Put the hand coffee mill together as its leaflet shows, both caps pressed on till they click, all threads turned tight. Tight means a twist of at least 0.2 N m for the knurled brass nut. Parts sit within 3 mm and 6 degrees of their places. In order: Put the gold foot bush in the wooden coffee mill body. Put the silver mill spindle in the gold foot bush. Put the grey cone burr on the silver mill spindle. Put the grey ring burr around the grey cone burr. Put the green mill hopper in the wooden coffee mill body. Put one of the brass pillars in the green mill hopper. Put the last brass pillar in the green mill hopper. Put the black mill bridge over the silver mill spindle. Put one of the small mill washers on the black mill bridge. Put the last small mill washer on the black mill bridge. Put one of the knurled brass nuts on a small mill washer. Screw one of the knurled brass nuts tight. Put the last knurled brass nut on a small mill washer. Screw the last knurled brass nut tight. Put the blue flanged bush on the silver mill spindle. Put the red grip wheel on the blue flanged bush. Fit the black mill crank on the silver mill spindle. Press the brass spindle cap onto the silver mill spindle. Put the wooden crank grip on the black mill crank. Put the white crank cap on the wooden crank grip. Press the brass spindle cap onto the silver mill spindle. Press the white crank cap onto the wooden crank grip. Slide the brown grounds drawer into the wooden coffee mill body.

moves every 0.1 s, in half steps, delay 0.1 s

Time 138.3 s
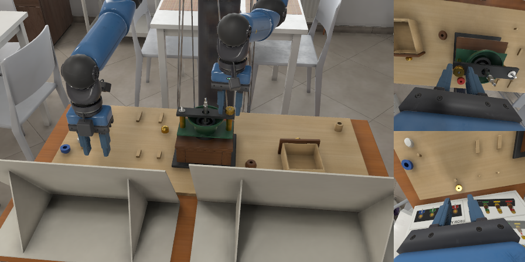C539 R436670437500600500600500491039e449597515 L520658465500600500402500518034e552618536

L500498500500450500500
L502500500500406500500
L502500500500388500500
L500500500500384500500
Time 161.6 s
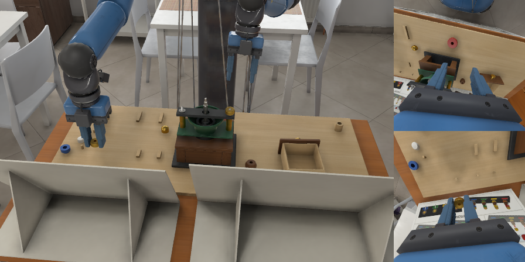C539 R436663438500600500600500493023e449590515 L530655499491598482599507491056e571620577

R572476542500458500500 L527570503519500491500
R592468551502446500500 L531580505523500490500
R602468559502438500500 L523570504517500491500
R602472559502436500500 L513548502509500494500
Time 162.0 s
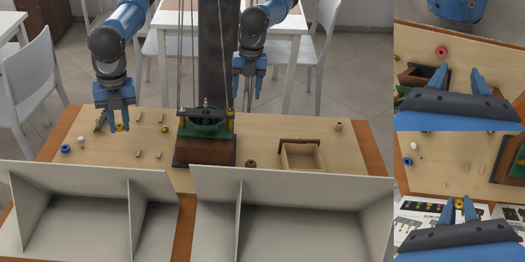C539 R453657448500600499596500527023e457601526 L535671500498600497600502492056e569620574

R604474561502438500500 L504524501
R604476561502440500500
R602482559502446500500 L500498502500500500500
R595492554502454500500
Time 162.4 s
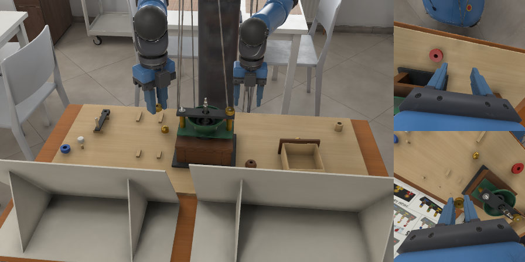C539 R475651461500600500574501567023e466609538 L536676500500600500600500492056e569620573

R568508539500468500500
R538520522500480498500
R516516507
hold
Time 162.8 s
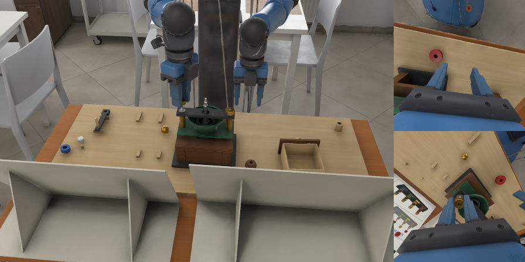C539 R488654468500600500558500582023e470612544 L537676500500600500600500492056e569620573

hold
hold
hold
hold
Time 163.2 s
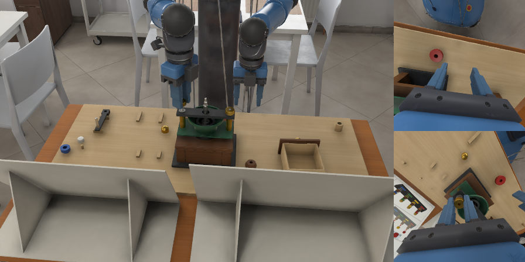C539 R488654468500600500558500582023e470612544 L536676500500600500600500492056e569620573

hold
R502498500
hold
hold
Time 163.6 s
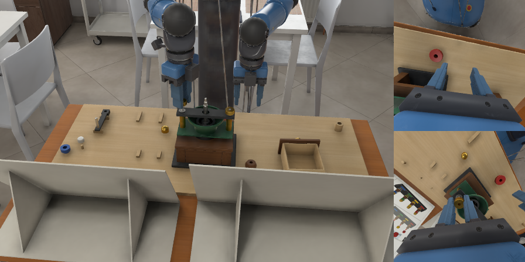C539 R489654468500600500558500582023e470612544 L537676500500600500600500492056e569620573

hold
R500502502
R498504500502500502500
R498508500
R498510500
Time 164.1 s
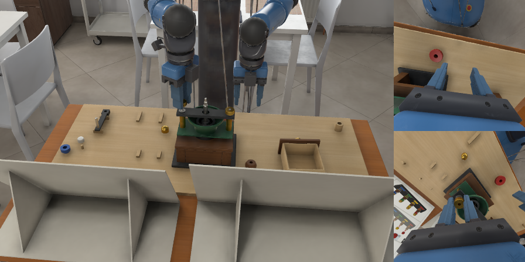C539 R488654468500600501558500582023e470612544 L537676500500600500600500492056e569620573

R500510500
R500510500
R500510502
R500510502
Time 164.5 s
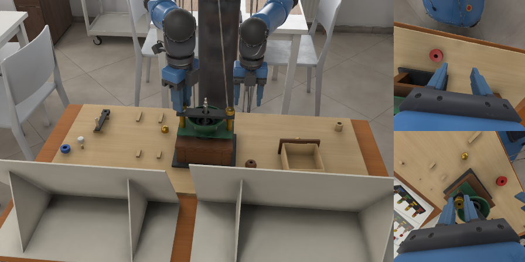C539 R488657468500600501558500582023e470612544 L537676500500600500600500492056e569620573

R500508502
hold
hold
R500504502500544500500
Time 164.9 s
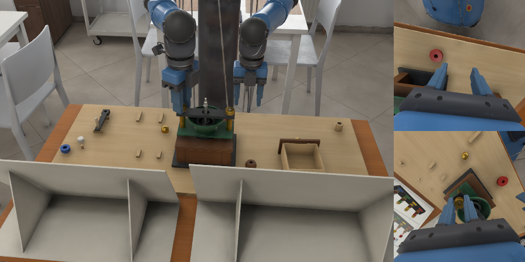C539 R488658468500600500558500581023e470612544 L536676500500600500600500492056e569620573

R500504502500588500500
R500504502500604500500
R500504502500606500500
R500504502500606500500
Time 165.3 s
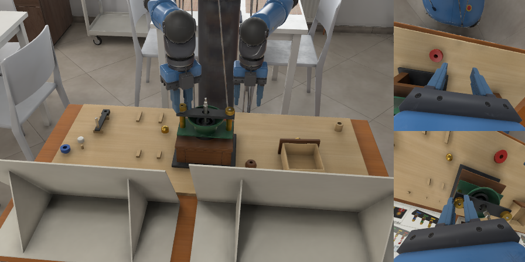C539 R488658468500600500595500532023e470612544 L537676500500600500600500492056e569620573

R500504502500608500500
R500504502500608500500
R500504502500606500500
R500504502500606502500
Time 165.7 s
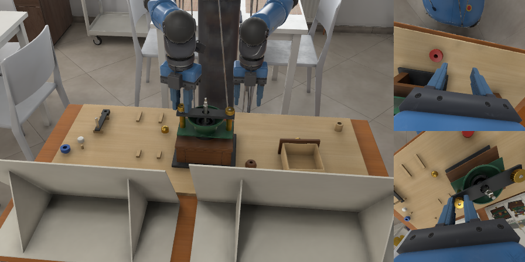C539 R489658468500600500589500454023e470612544 L537676500500600500600500492056e569620573

R500504502500606502500
R500504502500606500500
R500504502500606500500
R500504502500608500500
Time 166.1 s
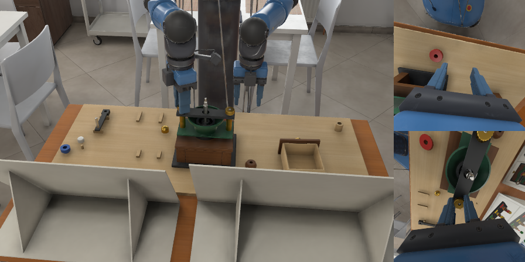C539 R489658468500600500528500404023e470612544 L537676500500600500600500492056e569620573

R500504502500608500500
R498504502500606500500
R498504502500606500500
R498504502500606500500
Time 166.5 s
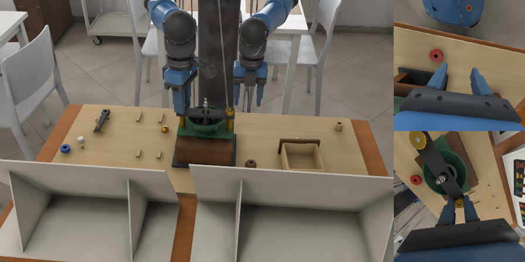C539 R489658467500600500450500413023e470612544 L537676500500600500600500492056e569620573

R498504502500600500510
R498504502500562500500
R500504502500522500500
hold
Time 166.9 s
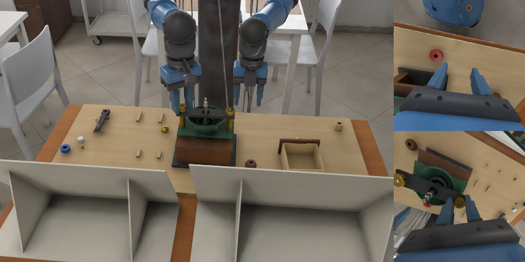C539 R488658468500600500411500454033e470612544 L537676500500600500600500492056e569620573

R500498500500492500500
R500498500500450500500
R500498500500406500500
R500500500500388500500
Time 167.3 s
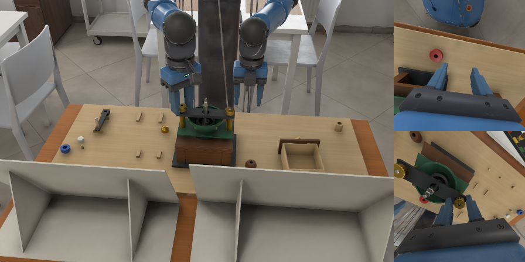C539 R489658468500600500426500433033e470612544 L537676500500600500600500492056e569620573

R500500500500384500500
R500500500500382500500
R500498500500384500500
R500500500500384500500
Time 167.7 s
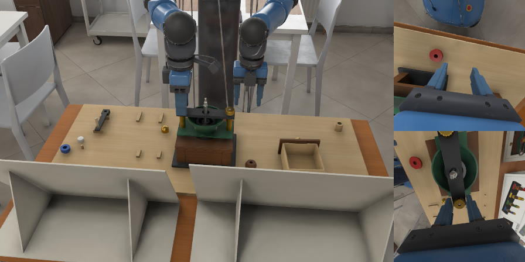C539 R489658467500600500505500400033e470612544 L537676500500600500600500492056e569620573

R500500502500382500500
R500500502500384500500
R500498500500384500500
R500498500500384500500
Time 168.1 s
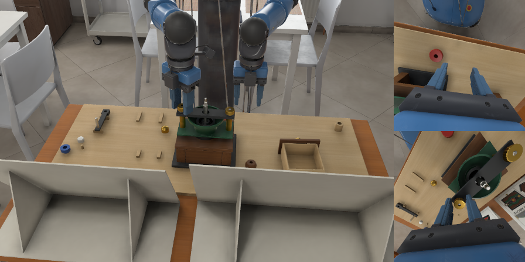C539 R489658468500600500581500441033e470612545 L537676500500600500600500492056e569620573

R500500500500384500500
R498500500500384500500
R498500500500384500500
R500500500500382500500
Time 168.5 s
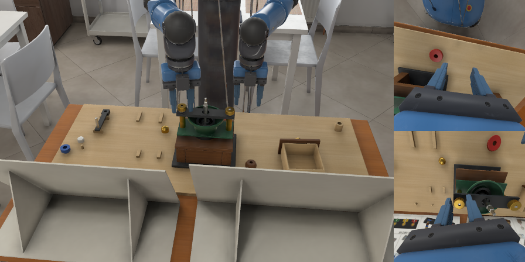C539 R488658468500600500596500526033e470612545 L537676500500600500600500492056e569620573

R500500502500382500500
R500498500500384500500
R500498500500384500500
R500500500500384500500
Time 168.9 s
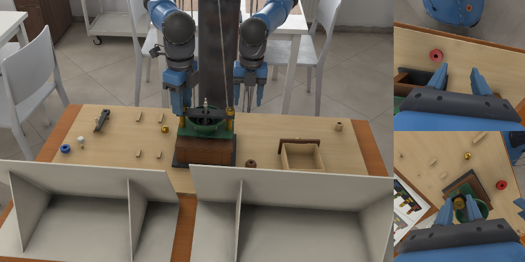C539 R488658468500600500540500592033e470612545 L537676500500600500600500492056e569620573

R500500500498384500500
R500500500498382500500
R500500502500382500500
R500498502500384500500
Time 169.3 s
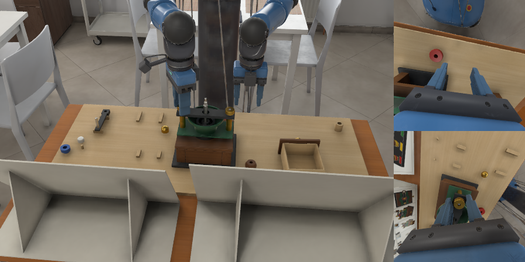C539 R488658468500600500453500588033e470612545 L537676500500600500600500492056e569620573

R500498500500384500500
R500500500498382500500
R500500500498392500467
R500500500500434500500
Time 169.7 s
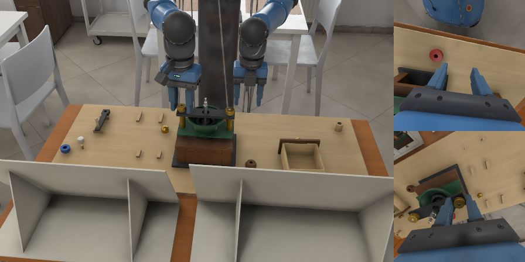C539 R488658468500600500402500519033e470612545 L537676500500600500600500492056e569620573

R500498500500476500500
hold
hold
hold
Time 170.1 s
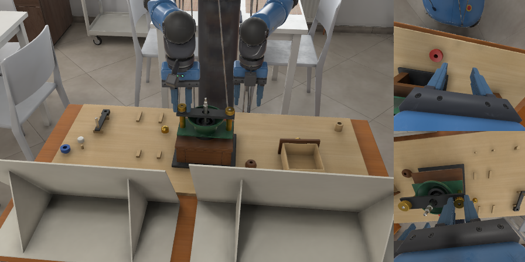C539 R488658468500600500400500500024e470612545 L537676500500600500600500492056e569620573

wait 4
R498502500
hold
hold
R498502500500550500500
R498502500500600500500
R498502500500616500500
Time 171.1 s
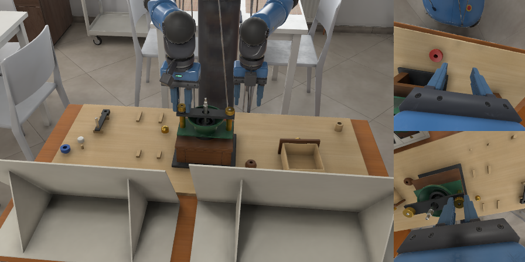C539 R488658468500600500403500526023e470612545 L537676500500600500600500492056e569620573

R498502500500618500500
R498502500502618500500
R498502500502618500500
R498502500500618500500
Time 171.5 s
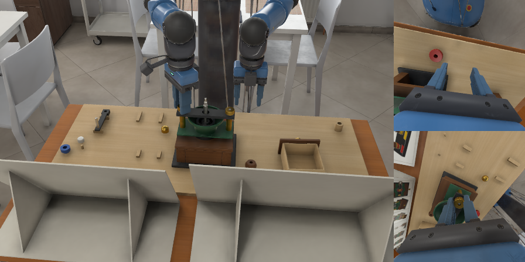C539 R489658468500600500459500591023e470612545 L537676500500600500600500492056e569620573

R496502503500618500500
R496502503500616500500
R496502503500616500500
R496502503502618500500
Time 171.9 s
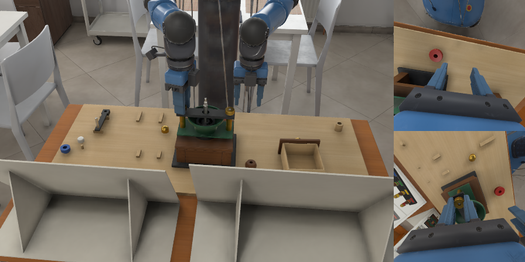C539 R489658467500600499555500584023e470612545 L537676500500600500600500492056e569620573

R496502503502618500500
R498502502500618500500
R498502502502618500500
R498502502502618500500
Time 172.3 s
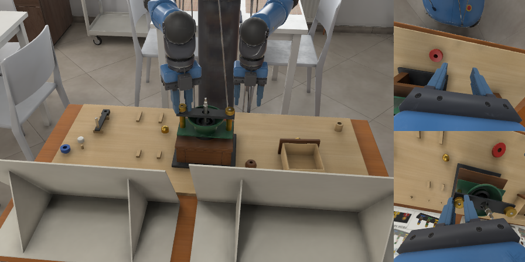C539 R488658467500600499598500520023e470612545 L537676500500600500600500492056e569620573

R498502502500618500500
R498502502500618500500
R498502502502616500500
R498502502502616500500
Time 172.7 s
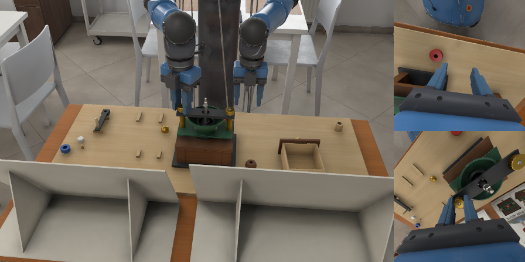C539 R488658467500600500577500436023e470612545 L537676500500600500600500492056e569620573

R498502502500618500500
R498502502500618500500
R498502502500616500500
R498502502500616500500
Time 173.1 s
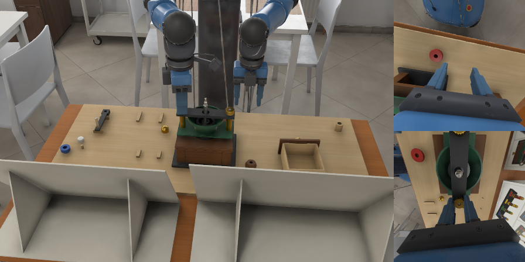C539 R488658467500600500498500400023e470612545 L537676500500600500600500492056e569620573

R498502502500618500500
R498502502500618500500
R498502502500608500510
R498502502500566500500
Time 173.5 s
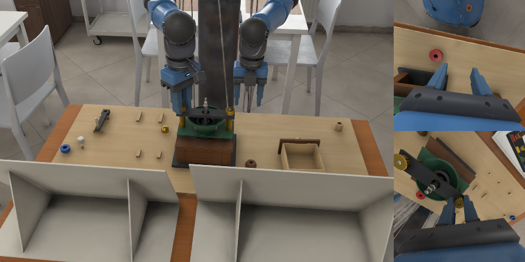C539 R488658468500600500421500438023e470612545 L537676500500600500600500492056e569620573

R498502500500522500500
R498502500500504500500
hold
hold
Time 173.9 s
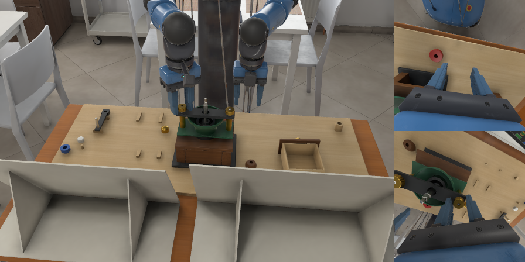C539 R488659468500600500411500455033e470612545 L536676500500600500600500492056e569620573

R502498500500490500500
R502498502500450500500
R500498502500406500500
R500500500500388500500
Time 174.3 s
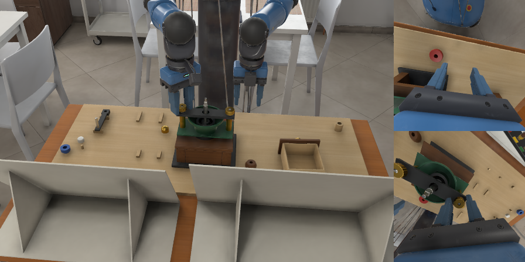C539 R488659468500600500426500433033e470612545 L537676500500600500600500492056e569620573

R500500500500384500500
R500500500500384500500
R500500500500384500500
R500498500500384500500
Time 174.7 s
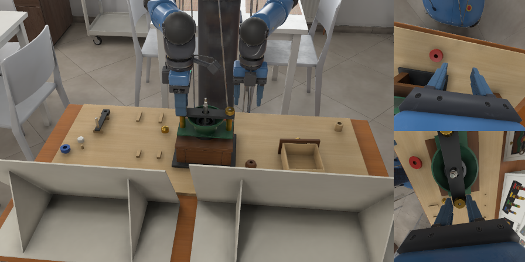C539 R488659468500600500505500400033e470612545 L536676500500600500600500492056e569620573

R500498500500382500500
R500500500500382500500
R500500500500384500500
R500500500500384500500
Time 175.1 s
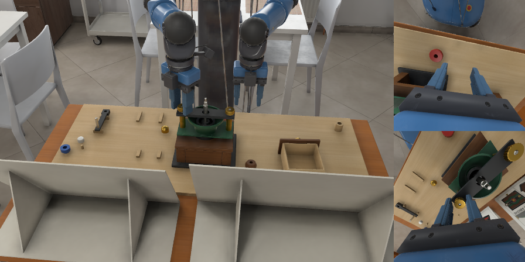C539 R488659468500600500581500442033e470612545 L537676500500600500600500492056e569620573

R500500500500384500500
R500500500500384500500
R500498500500384500500
R500498500500382500500
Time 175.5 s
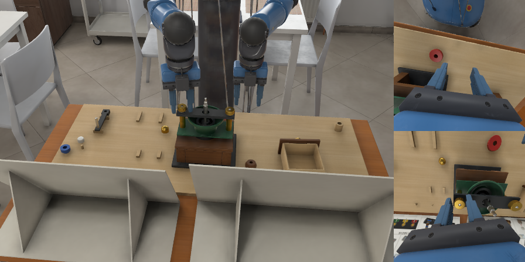C539 R488659468500600500593500537033e470612545 L537676500500600500600500492056e569620573

R500500500500382500500
R500500502500384500500
R500500502498384500500
R500500500498384500500
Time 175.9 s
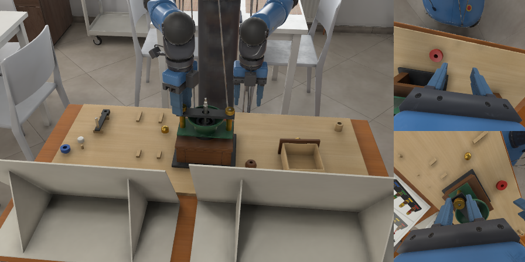C539 R488659468500600500540500592033e470612545 L537676500500600500600500492056e569620573

R500498500500384500500
R500498500500384500500
R500500500500382500500
R500500500498384500500
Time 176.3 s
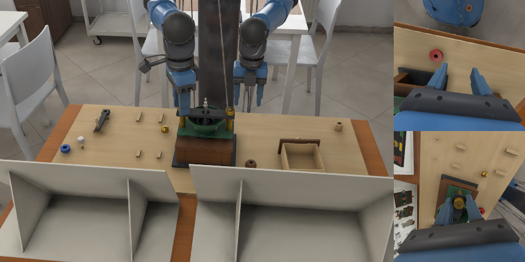C539 R488659468501600500453500588033e470612545 L537676500500600500600500492056e569620573

R500500500498384500500
R500500502500382500500
R500498500500390500467
R500498500500434500500
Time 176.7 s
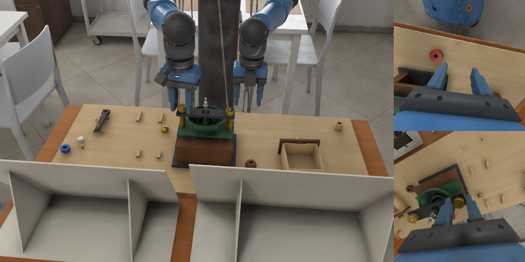C539 R488659468500600500400500510033e470612545 L537676500500600500600500492056e569620573

R500500500500478500500
hold
hold
hold
